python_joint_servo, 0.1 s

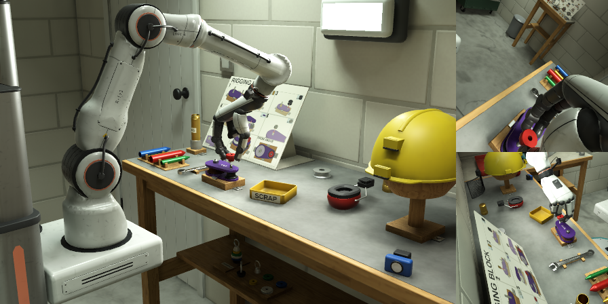R joints 10 17 96 2 102 -154, 534 27 104, 0 0 -100, -23 97 0, 21, tips 21 45 176, 33 87 178, 9 88 177, -15 61 79, -31 60 72. Torso joints 457. Base. Camera -511 -1127 533, 64 72 -26, 74 -67 -1
arm.servo_j([0.183, 0.299, 1.682, 0.032, 1.776, -2.694])
arm.gripper.move(0.021)
arm.move_thumb(0.021, 0.045, 0.176)
arm.move_index(0.033, 0.087, 0.178)
arm.move_middle(0.009, 0.088, 0.177)
arm.move_ring(-0.015, 0.061, 0.079)
arm.move_little(-0.031, 0.060, 0.072)
torso.move(0.457)
base.move(0.000, 0.000, 0.000)

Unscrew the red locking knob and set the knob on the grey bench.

arm.servo_j([0.182, 0.301, 1.681, 0.031, 1.777, -2.691])
arm.gripper.move(0.006)
arm.move_thumb(0.022, 0.056, 0.174)
arm.move_index(0.032, 0.082, 0.177)
arm.move_middle(0.009, 0.082, 0.175)
arm.move_little(-0.030, 0.059, 0.073)
